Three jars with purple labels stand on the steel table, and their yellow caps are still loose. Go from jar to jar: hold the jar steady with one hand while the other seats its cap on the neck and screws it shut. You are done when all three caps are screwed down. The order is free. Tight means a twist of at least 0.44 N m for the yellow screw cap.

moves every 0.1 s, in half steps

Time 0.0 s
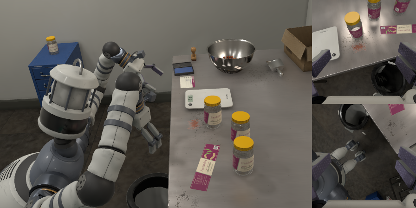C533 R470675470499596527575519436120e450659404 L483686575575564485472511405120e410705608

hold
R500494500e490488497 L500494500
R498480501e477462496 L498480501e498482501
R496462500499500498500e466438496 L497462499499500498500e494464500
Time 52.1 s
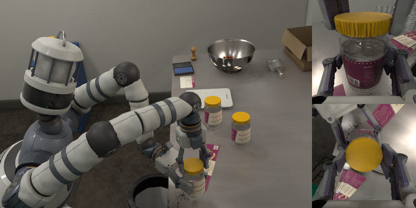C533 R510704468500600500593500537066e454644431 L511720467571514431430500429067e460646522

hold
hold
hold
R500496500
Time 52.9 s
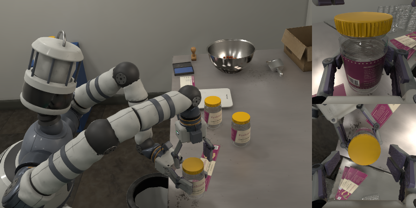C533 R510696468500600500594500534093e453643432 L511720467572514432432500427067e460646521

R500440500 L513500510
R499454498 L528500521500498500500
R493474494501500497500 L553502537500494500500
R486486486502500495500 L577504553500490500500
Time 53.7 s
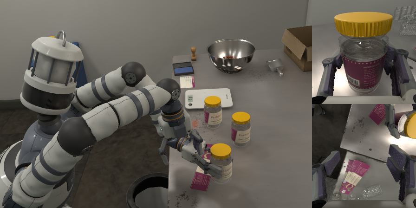C533 R500686460513599504593487533093e442631418 L538720485578513439438500421067e465652532

R439480449509500479500e442482381 L598502573503486501500
R439482449507500480500e449506382 L594506568502488499500
R442482452508500482500e458522390 L579512559500490500500
R450486455507500484500e466532404 L558524544500492500500
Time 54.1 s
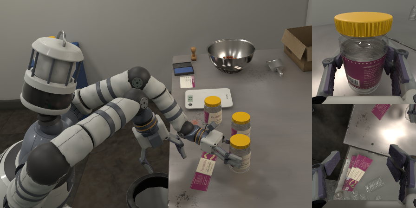C533 R488682450528596510590470532093e431630394 L555722498582514444444500417067e468659538

R463486467504500490500e476526434 L533526524
R476492477502500495500e486520458 L515528511500496500500
R489496487501500497500e495512481 L503524503
L500514500
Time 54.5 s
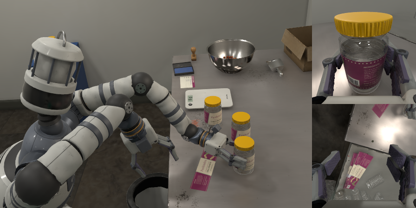C533 R484681446533594512588465532093e427634384 L558727500583514446445500416067e470666538

hold
hold
hold
R500502500 L500502500500500500534
hold
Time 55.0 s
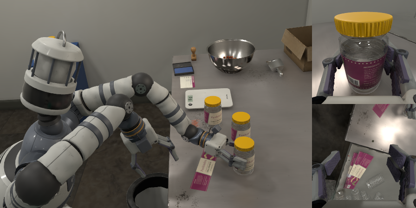C533 R484681446532594512588465532093e427634384 L558728500583514446445500416067e470666538

hold
hold
hold
hold
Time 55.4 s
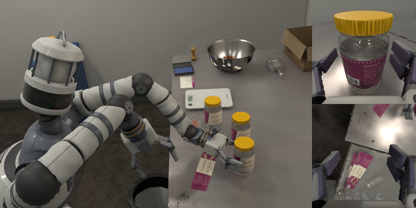C533 R484681446532594512588466532093e427634384 L558728500583514446445500416101e470666538

L500498500
hold
L494498502
L484494508
L469488519
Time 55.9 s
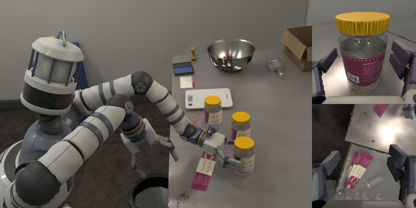C533 R484681446532594512588466532093e427634384 L556727501583514446446500416101e470665539

L454482531
L440476539
L433472544e474444532
L430464545500502500500e469442531
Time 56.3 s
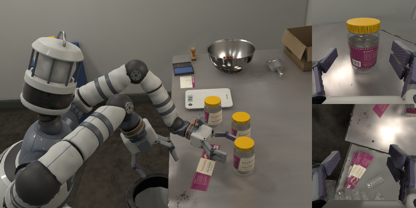C533 R484681446532594512588466532093e427634384 L546723508583514446446500416101e466656544

L431456544e464440534
L436448540e459440533
L442444538e454440531
L452450532
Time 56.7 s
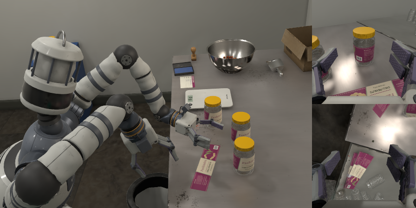C533 R484681446532594512588466532093e427634384 L532712517583514446446500416101e458643551

L466464522
L481476512
L491490506
hold
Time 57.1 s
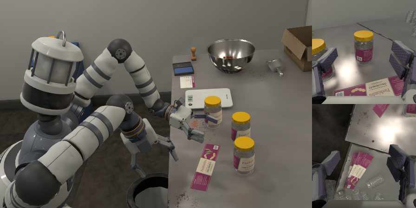C533 R484681446532594512588466532093e427634384 L528708519583514446445500416101e453638553

hold
hold
hold
hold
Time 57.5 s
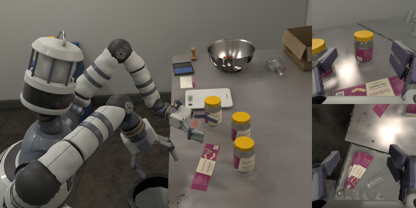C533 R484681446532594512588466532093e427634384 L528708520583514446445500416101e453638553

hold
hold
hold
hold
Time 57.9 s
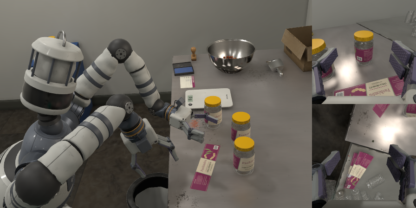C533 R484681446532594512588466532093e427634384 L528708520583514446445500416101e453638553

done
